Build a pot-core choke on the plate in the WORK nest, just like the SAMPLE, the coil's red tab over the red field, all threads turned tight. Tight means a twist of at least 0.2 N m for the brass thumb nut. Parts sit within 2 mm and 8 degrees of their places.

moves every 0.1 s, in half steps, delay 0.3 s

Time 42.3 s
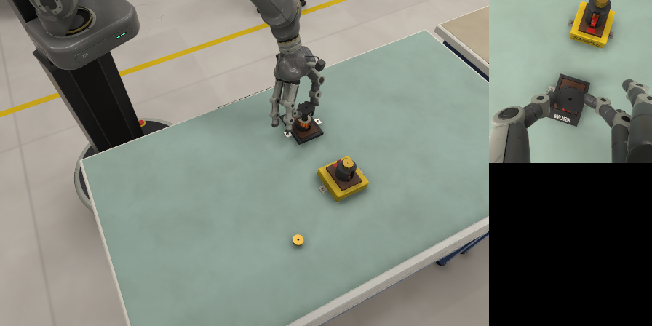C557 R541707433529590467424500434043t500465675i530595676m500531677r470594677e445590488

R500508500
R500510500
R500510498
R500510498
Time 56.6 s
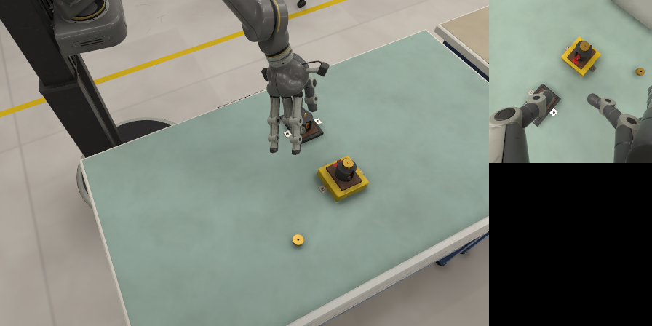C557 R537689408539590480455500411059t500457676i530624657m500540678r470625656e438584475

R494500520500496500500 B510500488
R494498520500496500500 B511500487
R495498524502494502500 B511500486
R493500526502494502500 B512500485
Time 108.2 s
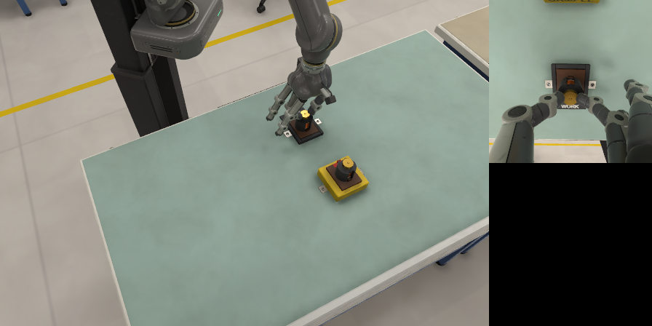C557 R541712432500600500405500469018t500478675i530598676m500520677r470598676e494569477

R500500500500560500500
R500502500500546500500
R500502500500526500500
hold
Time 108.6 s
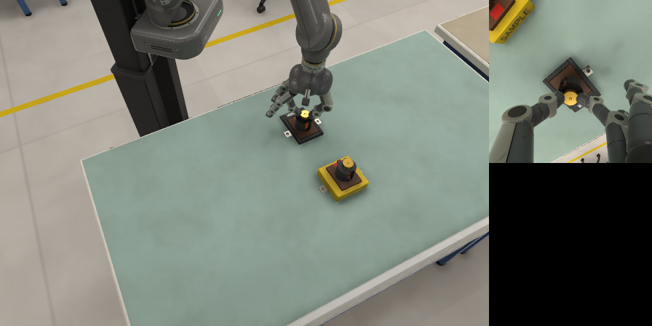C557 R541712432500600500406500535019t500478675i530598676m500520677r470598676e497570483

hold
Rt500516494m500476490
Rt500505498m500491497
Rt500499500m500501500
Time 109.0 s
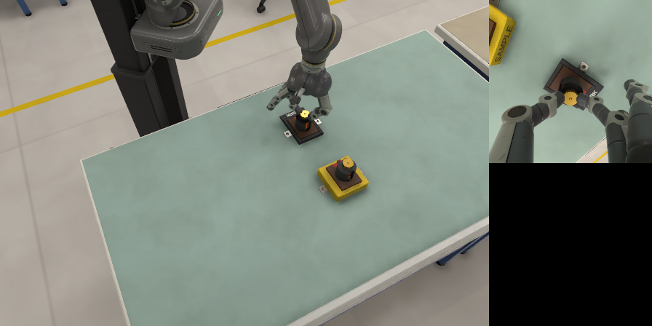C557 R541712432500600500416500554019t500478675i530598676m500520677r470598676e499571485

Rt500498500m500502500
Rt500497500m500503500
Rt500496500m500503500
Rt500494500i500513492m500505500r500513492
Rt500496500i500515491m500506500r500520487
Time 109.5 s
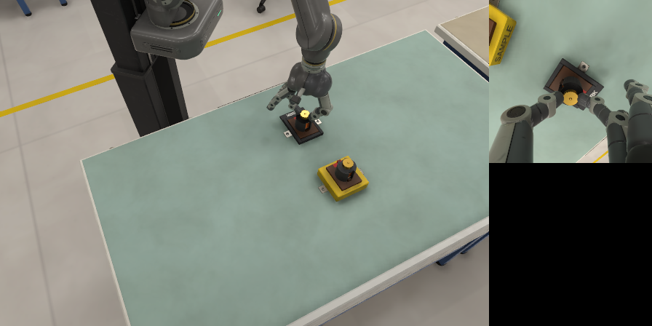C557 R541712432500600500416500554024t500476675i530598676m500523678r470598676e499571485

Ri500516490m500506500r500520487
Ri500514490r500515489
Ri500510492m500500501r500508493
Ri500507494m500498500r500504496
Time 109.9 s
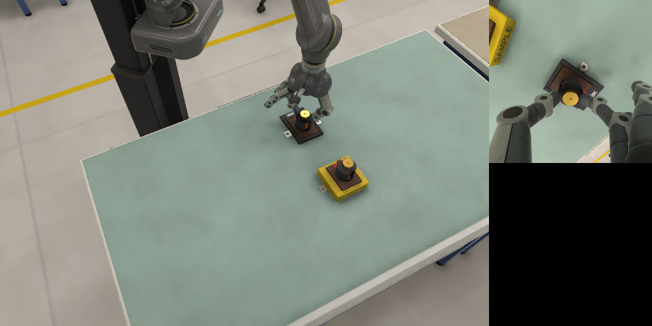C557 R541712432500600500416500554034t500471675i530610669m500527678r470612667e499571485

Ri500505496m500498500r500504496
Ri500505496r500505496
hold
R498496500t500495500m500504500r500505496
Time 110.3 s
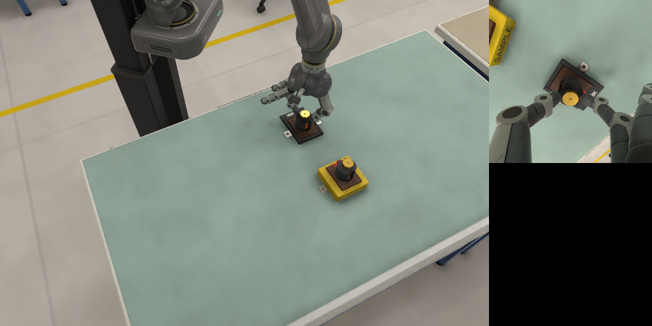C557 R541713432500600500416500554035t500470675i530620661m500529678r470619662e499571485

R498486500t500487500m500512500r500502498
R498472502i500502498
R493450506497500495500r500501499
R484436512491500488500t500496500
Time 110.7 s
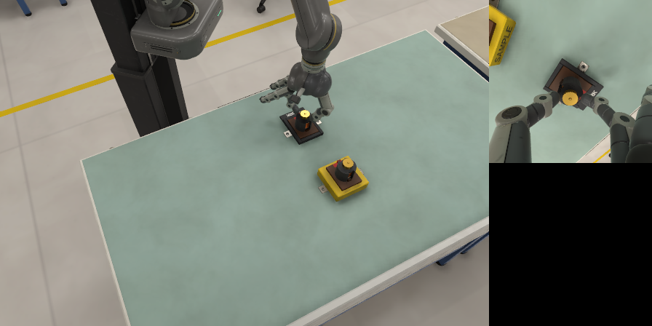C557 R541712432500600500416500554038t500468675i530623659m500530678r470625657e498571485

R469432519486500483500i500503497
R462436525485500479500
R468454523487500480500
R481476514492500490500
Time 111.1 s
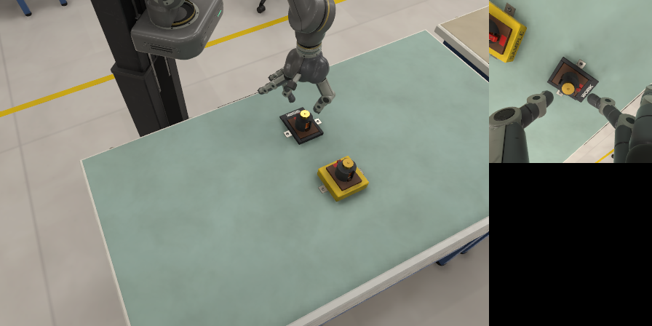C557 R539700433507600495416508554059t500458675i530622659m500540678r470623659e489565489

R493490506495500497500
R497496503498500498500
R493496504499500496500
R493494504497500497500
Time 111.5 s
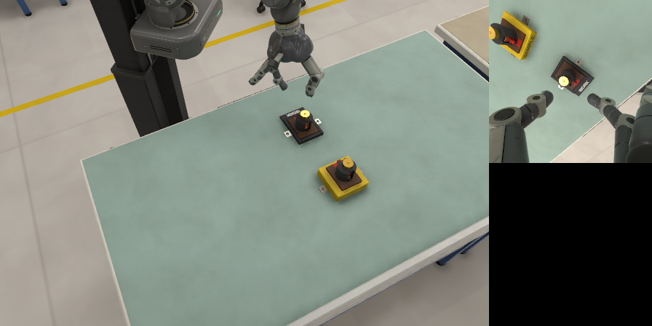C557 R533692437519597486418523553059t500458675i530622659m500540678r470623658e466556494

R493492504497500497500
R493494506497502497500
R493494506497500497500
R495494505497500497500
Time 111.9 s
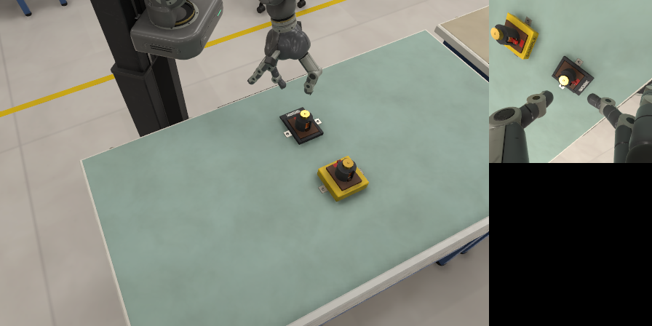C557 R532691438521597485419526552059t500458675i530622659m500540678r470623658e463555494

R495494505499500496500
R493496506499500496500
R493496506499500496500
R493494506497500497500
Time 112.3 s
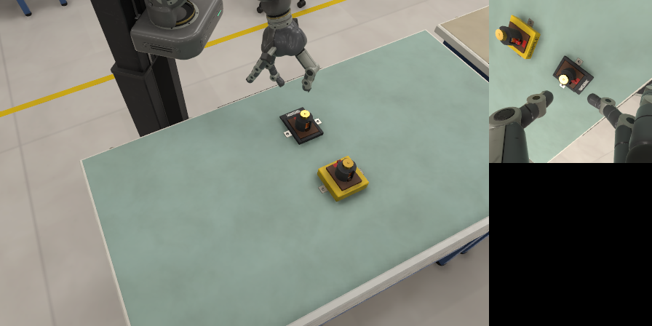C557 R531689439524596483420530552059t500458675i530622659m500540678r470623658e458555494

R493492504495500497500e477498505
R493490506495500495500e478498511
R491490504494500491500e476496520
R489490506494500489500e475498528
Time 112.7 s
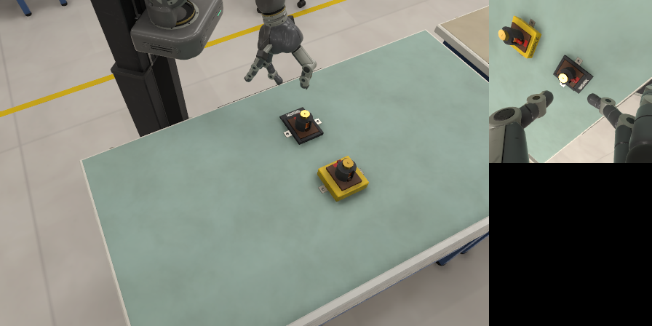C557 R529688441527594481421533551059t500458675i530622659m500540678r470623658e452554494

R487488507492500490500
R487488507489500488500
R487488507490500490500
R491492504494500493500
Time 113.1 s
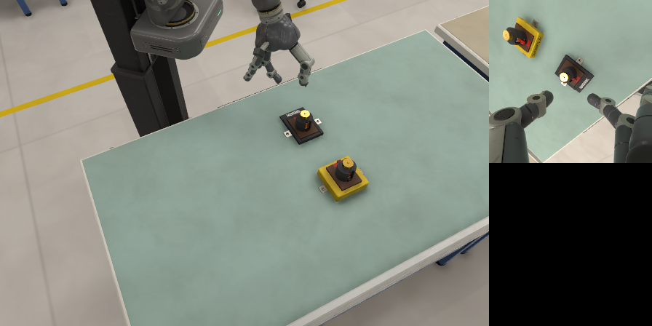C557 R528687441530593480422536551059t500458675i530622659m500540678r470623658e450554495

hold
hold
hold
R500500502
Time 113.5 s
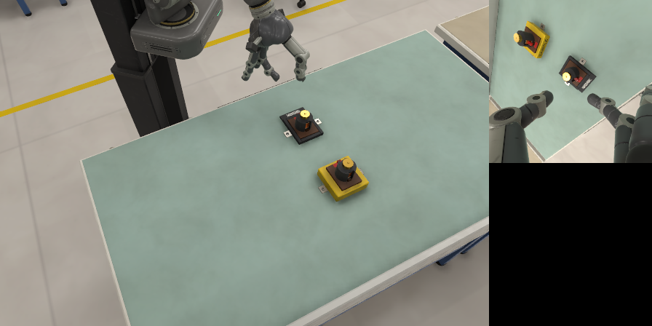C557 R526685442536590475424544549059t500458675i530622659m500540678r470623658e444553501

hold
hold
hold
hold
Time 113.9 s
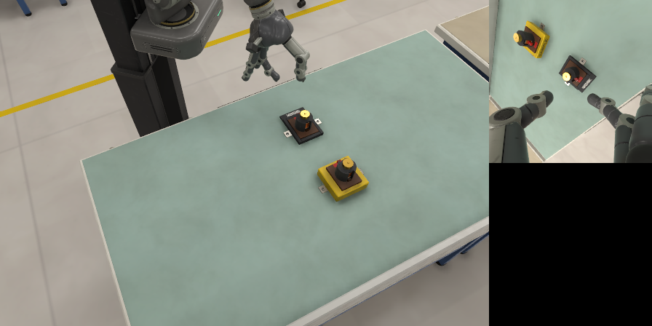C557 R526685442536590475424544549059t500458675i530622659m500540678r470623658e444553501

hold
hold
hold
hold
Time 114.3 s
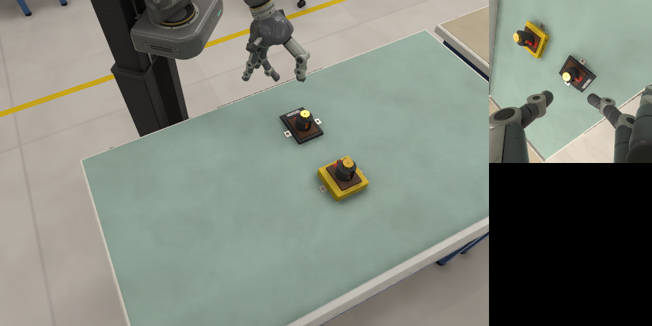C557 R526685442536590475424544549059t500458675i530622659m500540678r470623658e444553501

hold
hold
hold
hold
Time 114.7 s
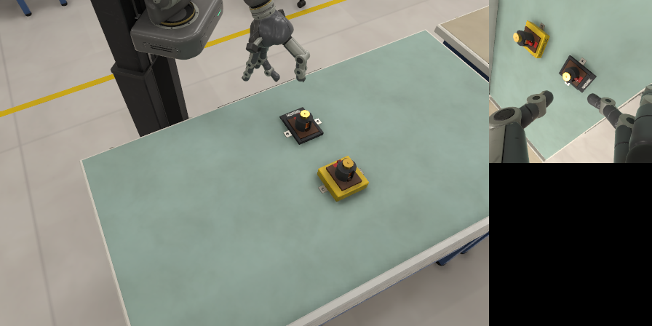C557 R526685442536590475424544549059t500458675i530622659m500540678r470623658e444553501

done
